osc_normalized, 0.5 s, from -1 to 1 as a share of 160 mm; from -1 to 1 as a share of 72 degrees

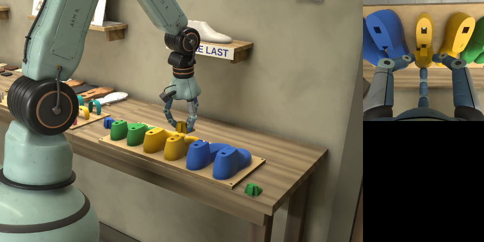R 383 -93 102, 11 -1 -99, 51 86 5, 33, tips 0 -28 147, 23 15 147, -16 10 143. Base. Camera -596 -747 552, 77 53 -35, 57 -82 3

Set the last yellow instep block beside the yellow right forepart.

[-0.004, -0.023, -0.002, -0.002, -0.022, -0.007, 0.75, 0.000, 0.000, 0.000, 0.000, 0.000, 0.000, 0.000, 0.000, 0.000, 0.000, 0.000, 0.000]
